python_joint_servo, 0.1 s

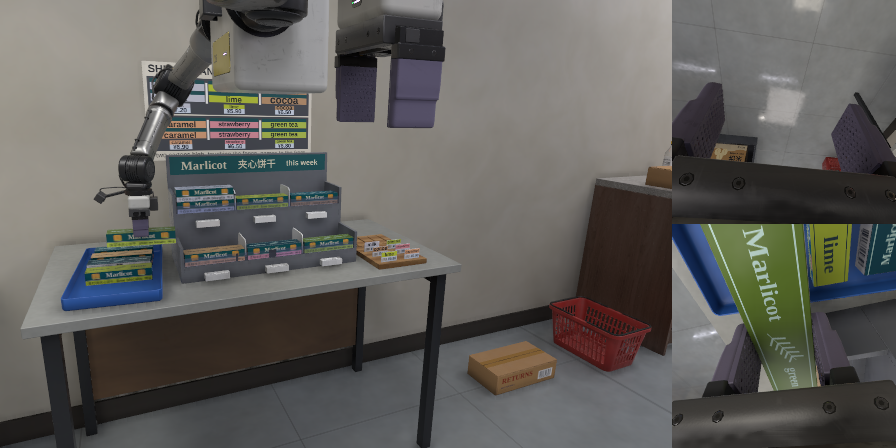R joints 40 67 -100 112 41 -50 -113, 269 -363 170, 1 0 -100, -3 -100 0, 45. L joints 91 33 91 124 90 88 23, 48 622 525, 0 0 -100, 0 -100 0, 94. Torso joints 627. Base. Camera 245 996 529, -37 -89 -25, -92 38 3
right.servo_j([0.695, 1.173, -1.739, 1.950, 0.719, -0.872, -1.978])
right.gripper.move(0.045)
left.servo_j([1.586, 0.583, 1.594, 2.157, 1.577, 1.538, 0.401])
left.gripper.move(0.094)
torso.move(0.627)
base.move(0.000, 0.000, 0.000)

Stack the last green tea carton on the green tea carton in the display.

right.servo_j([0.608, 1.241, -1.759, 2.046, 0.583, -0.858, -1.888])
right.gripper.move(0.039)
